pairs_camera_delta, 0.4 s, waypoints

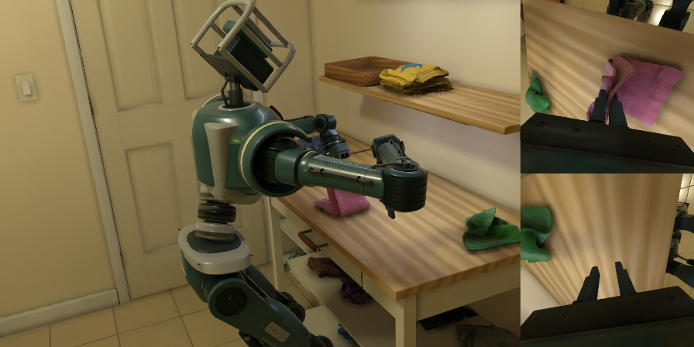R 376 102 1482, 27 80 54, -88 44 -21, 29. L 276 30 1771, 29 95 -12, -34 22 91, 7. Base. Camera 1524, -9 -94 -33

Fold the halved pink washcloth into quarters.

L: position x=-10 y=+8 z=+28 rotation rx=-4.6 ry=+1.2 rz=-1.9 grip=-1 | base forward=+0 left=+0 turn_left=+0.0
